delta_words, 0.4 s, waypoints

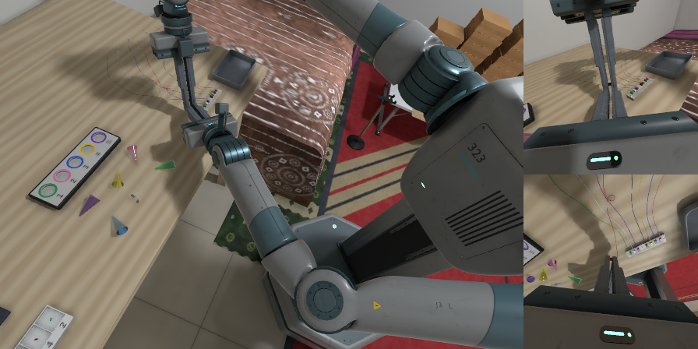R -79 586 585, 17 94 -30, 87 0 49, 7. L -75 609 578, -45 34 82, 88 0 48, 7. Camera 651, 18 84 52, 98 -21 0

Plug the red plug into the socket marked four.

R down 1 near 1 tipaway 0 close 3 L right 1 ccw 1 open 10
